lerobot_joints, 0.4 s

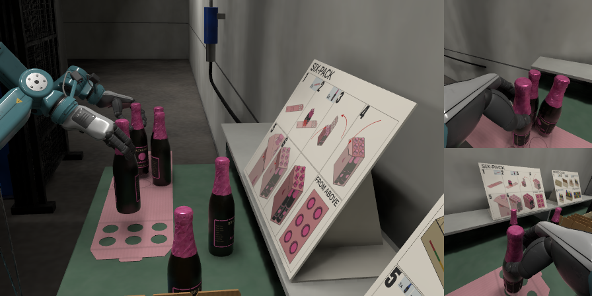R joints 32 32 -31 126 5 -91 100, 536 -199 212, 47 42 -78, 66 -75 0, 34, tips 15 22 124, 20 70 125, 4 73 125. L joints 31 29 -41 120 -3 -82 109, 540 149 167, 49 -46 -74, -69 -73 0, 34, tips 15 -22 124, 21 -70 125, 4 -73 126. Torso joints 310. Base. Camera 646 -1143 540, 11 94 -33, 99 -12 2
{"right_j1.pos": 31.8, "right_j2.pos": 31.8, "right_j3.pos": -30.6, "right_j4.pos": 125.5, "right_j5.pos": 5.0, "right_j6.pos": -90.6, "right_j7.pos": 100.5, "right_grip.pos": 36, "right_thumb_x.pos": 15.3, "right_thumb_y.pos": 22.2, "right_thumb_z.pos": 124.3, "right_index_x.pos": 20.4, "right_index_y.pos": 70.2, "right_index_z.pos": 125.2, "right_middle_x.pos": 3.7, "right_middle_y.pos": 72.6, "right_middle_z.pos": 125.3, "left_j1.pos": 30.5, "left_j2.pos": 29.2, "left_j3.pos": -40.5, "left_j4.pos": 119.8, "left_j5.pos": -3.3, "left_j6.pos": -81.5, "left_j7.pos": 108.6, "left_grip.pos": 36, "left_thumb_x.pos": 14.9, "left_thumb_y.pos": -22.1, "left_thumb_z.pos": 124.0, "left_index_x.pos": 20.9, "left_index_y.pos": -69.7, "left_index_z.pos": 125.3, "left_middle_x.pos": 4.0, "left_middle_y.pos": -72.7, "left_middle_z.pos": 125.7, "t1.pos": 309.8, "forward.pos": 0.0, "left.pos": 0.0, "turn_left.pos": 0.0}

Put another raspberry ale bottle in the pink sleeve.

{"right_j1.pos": 31.8, "right_j2.pos": 31.9, "right_j3.pos": -30.5, "right_j4.pos": 125.8, "right_j5.pos": 5.0, "right_j6.pos": -90.8, "right_j7.pos": 100.5, "right_grip.pos": 20, "right_thumb_x.pos": 18.9, "right_thumb_y.pos": 51.3, "right_thumb_z.pos": 115.1, "right_index_x.pos": 20.0, "right_index_y.pos": 52.9, "right_index_z.pos": 120.1, "right_middle_x.pos": 4.5, "right_middle_y.pos": 62.8, "right_middle_z.pos": 122.3, "left_j1.pos": 30.0, "left_j2.pos": 28.5, "left_j3.pos": -40.9, "left_j4.pos": 117.1, "left_j5.pos": -4.4, "left_j6.pos": -78.9, "left_j7.pos": 108.9, "left_grip.pos": 20, "left_thumb_x.pos": 18.8, "left_thumb_y.pos": -47.7, "left_thumb_z.pos": 116.4, "left_index_x.pos": 20.6, "left_index_y.pos": -53.6, "left_index_z.pos": 120.6, "left_middle_x.pos": 4.3, "left_middle_y.pos": -62.5, "left_middle_z.pos": 122.4, "t1.pos": 310.1, "forward.pos": 0.0, "left.pos": -0.1, "turn_left.pos": 0.0}
